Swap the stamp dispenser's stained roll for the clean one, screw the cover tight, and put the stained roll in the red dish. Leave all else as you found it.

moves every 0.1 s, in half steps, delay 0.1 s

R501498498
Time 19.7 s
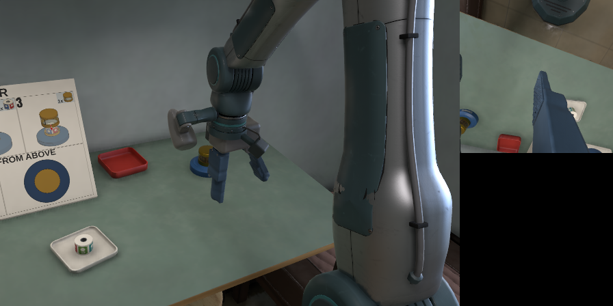C529 R509628432500600501418500443090e536499368

B501496500
B504486500
B508471499
B512458499
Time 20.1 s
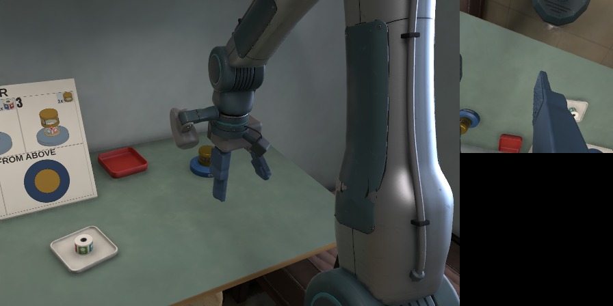C529 R513628438500600501418501443090e540499372

B515447499
R503498500 B517441499
B517439499
B516442498
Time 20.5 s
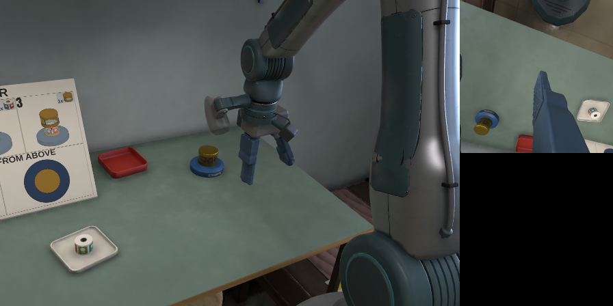C529 R528628455500600501418500443090e555499390

B514448498
B512459499
B508472500
B504486500
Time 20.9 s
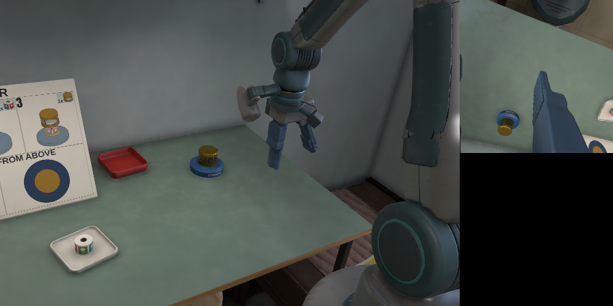C529 R540628470499600500417500444090e566499404

hold
hold
hold
hold
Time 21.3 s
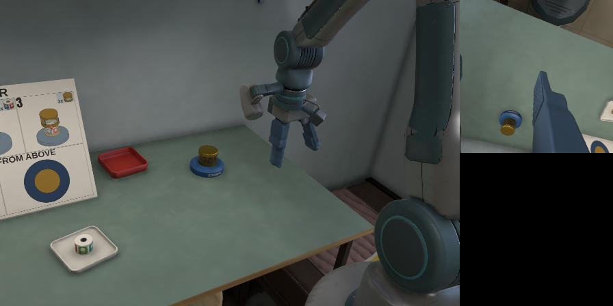C529 R540628470500600501417500444090e567499405

hold
hold
hold
R495500507508506503484
R488506521514516507500
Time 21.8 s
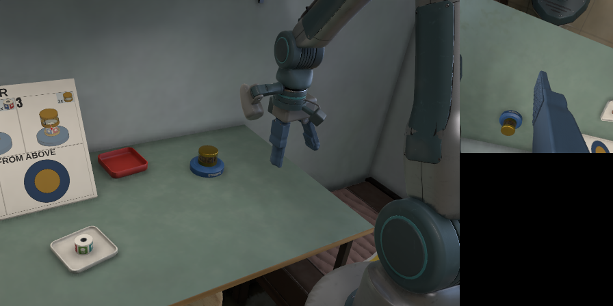C529 R540628470500600501417500444090e567499405

R476514547524538514500
R463522574531558522500
R451530594534574531500
R445534606529582538500
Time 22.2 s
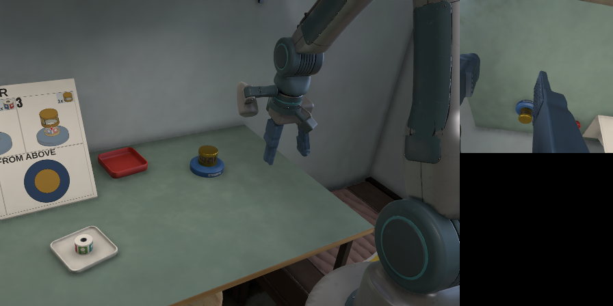C529 R533633484490597522403495478074e565501409

R445534611520586539500
R445534610510586539500
R443536607494586535500
R445538605480586527500
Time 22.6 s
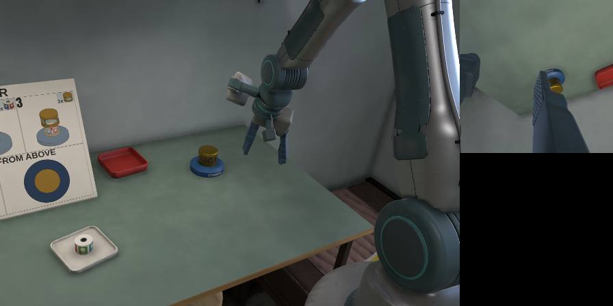C529 R523640504484592537408472528074e558511424

R446538603465586517500
R449538598459586510500
R455534589461582504500
R459530580466576498500
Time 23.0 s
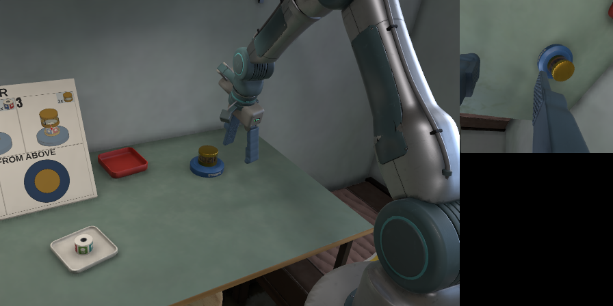C529 R512648525491598520446479581074e548531444

R464524570474566497500
R468522562482556497500
R472518555490550498500
R472518553494546497500
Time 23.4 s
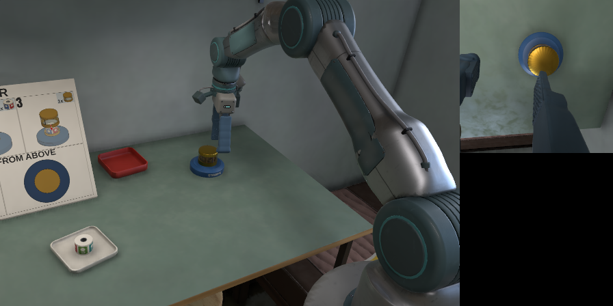C529 R505654540499600502491498600074e542557457

R479514539496536498500
R490508518498518500500
hold
hold
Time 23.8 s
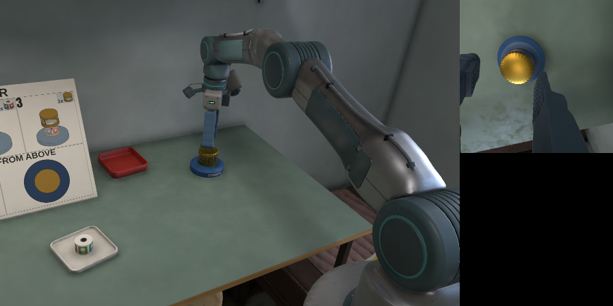C529 R502656546500600499508501600074e540571461

R500496496
hold
hold
R502494494
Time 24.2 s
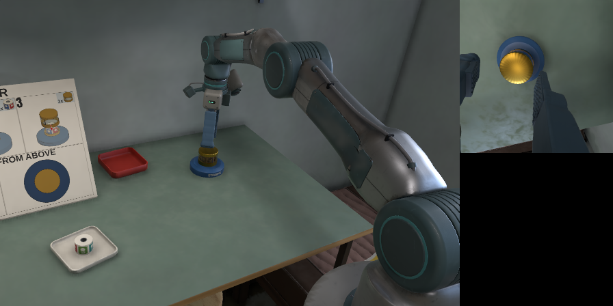C529 R502656546500600500507500600074e540571461

R501494492
hold
hold
hold
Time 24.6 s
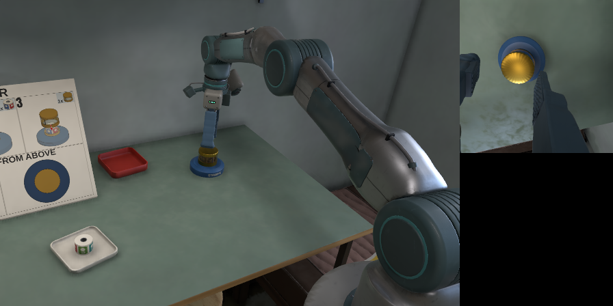C529 R502656545500600500507500600074e540569461

R500502496
R502508496
R502522496
R502536496
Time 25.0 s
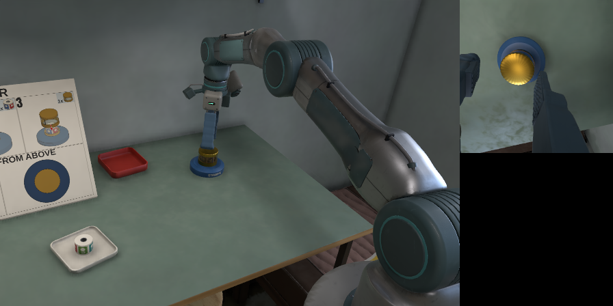C529 R502658545500600500507500600074e540570461

R502548494500502500500
R501550492500502500460
R501534492502500500460
R501514490502500500460
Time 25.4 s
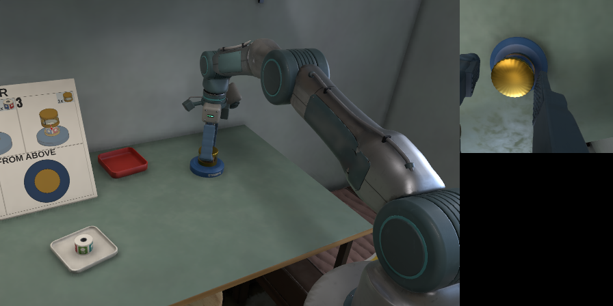C529 R502668545500600500508500600071e540575462

R499496492500500500460
R502496496500500500460
R502496498500500500490
R502496498500500500490
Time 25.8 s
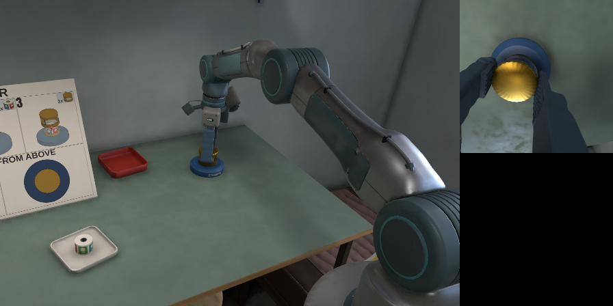C529 R502668544500600500508500600055e540574461

R502496498500500500490
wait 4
R496498498500478500500
R490500497500454500500
R482500495500422502500
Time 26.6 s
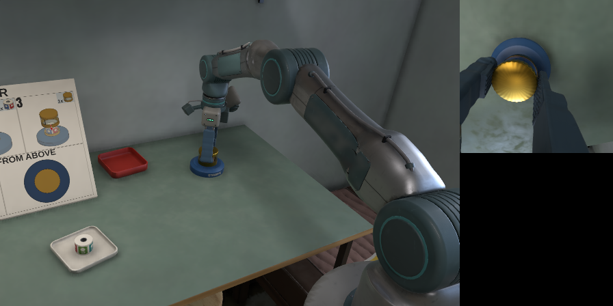C529 R501668544500600500499500600055e539575461

R479500490500396502500
R477498485500382502500
R480496480499380502500
R483496475499382502500
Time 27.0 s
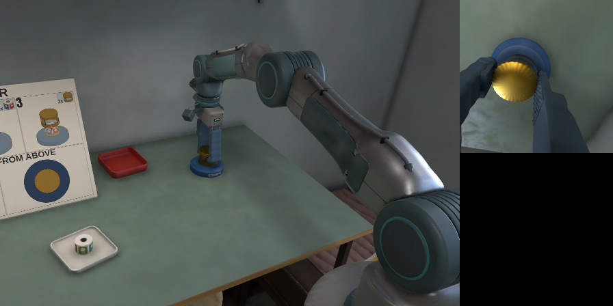C529 R497668542500600501434500575055e537574460

R489496472499382501500
R495496471498380501500
R499496471498380501500
R505496471498382500500
